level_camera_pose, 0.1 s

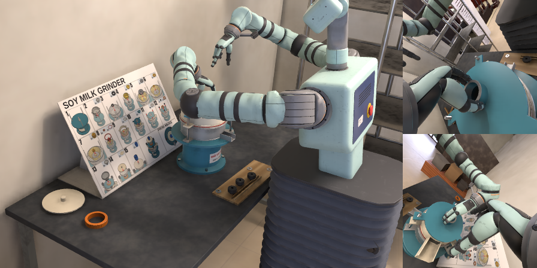R 100 593 1723, -12 99 -12, -66 -17 -73, 59, tips 13 -11 103, 13 85 105, 5 36 62. L 48 715 1639, -1 100 2, -84 0 -54, 46, tips 13 -9 105, 19 -67 105, 4 -68 106. Base. Camera 978, 2 46 89, 100 -5 0
R525648681488599488434483427059t500500500i500500500m500500500 L512679660499600502416500446046t500500500i500500500m500500500 B500500500

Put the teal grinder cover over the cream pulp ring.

Ri499503499 L512679660499600502416500446031t502474494i499517496m501511497
